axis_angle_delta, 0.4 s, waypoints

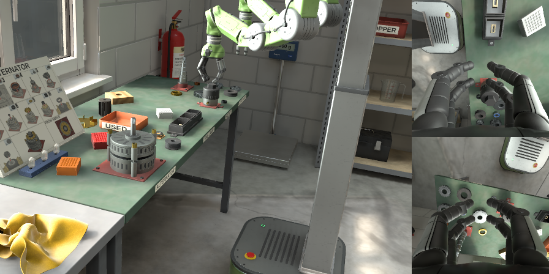R 397 -413 241, 0 0 -100, -24 97 0, 23, tips 18 -19 146, 18 20 147, -18 19 146, -18 -19 147. L 442 -95 166, 0 0 -100, 100 0 0, 23, tips 19 19 146, 18 -19 146, -18 -19 146, -18 19 146. Base. Camera -100 1688 614, 27 -89 -36, -94 -32 8

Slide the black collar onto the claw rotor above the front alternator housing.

right position: 0.0 0.0 0.0; rotation: 0.11 0.46 -0.88 0.5; gripper: 2.4; thumb: 0.0 0.0 0.0; index: 0.0 0.0 0.0; middle: 0.0 -0.1 0.0; ring: 0.0 0.0 0.0
left position: 0.0 0.0 0.0; index: 0.0 0.0 0.0; middle: 0.0 0.1 -0.1; ring: 0.0 -0.1 -0.1
base: -0.3 -9.5 0.0
